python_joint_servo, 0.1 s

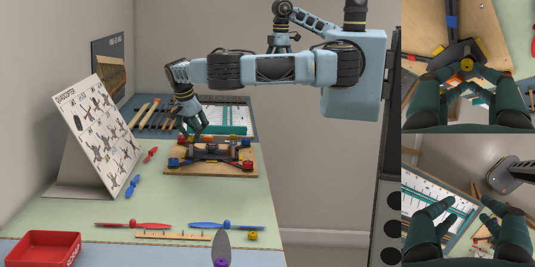R joints 116 98 -90 121 -80 114 70, 325 -424 254, 0 0 -100, -70 71 0, 42, tips 19 -29 131, 19 29 131, -19 29 131, -19 -29 131. L joints 87 26 -96 79 -72 72 28, 504 32 89, -13 -33 -93, 93 -36 0, 15, tips 19 14 130, 19 -17 131, -19 -5 127, -19 6 127. Torso joints 723. Base. Camera 9 1534 509, 29 -92 -26, -95 -31 2
right.servo_j([2.033, 1.713, -1.576, 2.103, -1.390, 1.988, 1.221])
right.gripper.move(0.042)
right.move_thumb(0.019, -0.029, 0.131)
right.move_index(0.019, 0.029, 0.131)
right.move_middle(-0.019, 0.029, 0.131)
right.move_ring(-0.019, -0.029, 0.131)
left.servo_j([1.524, 0.450, -1.678, 1.373, -1.262, 1.256, 0.487])
left.gripper.move(0.015)
left.move_thumb(0.019, 0.014, 0.130)
left.move_index(0.019, -0.017, 0.131)
left.move_middle(-0.019, -0.005, 0.127)
left.move_ring(-0.019, 0.006, 0.127)
torso.move(0.723)
base.move(0.000, 0.000, 0.000)

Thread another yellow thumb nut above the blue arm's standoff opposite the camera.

right.servo_j([2.031, 1.710, -1.577, 2.100, -1.391, 1.987, 1.221])
right.move_thumb(0.019, -0.030, 0.131)
left.servo_j([1.503, 0.274, -1.651, 1.103, -1.222, 1.538, -0.234])
left.gripper.move(0.000)
left.move_thumb(0.019, 0.003, 0.126)
left.move_index(0.019, 0.005, 0.121)
left.move_middle(-0.019, 0.003, 0.123)
left.move_ring(-0.019, -0.002, 0.123)
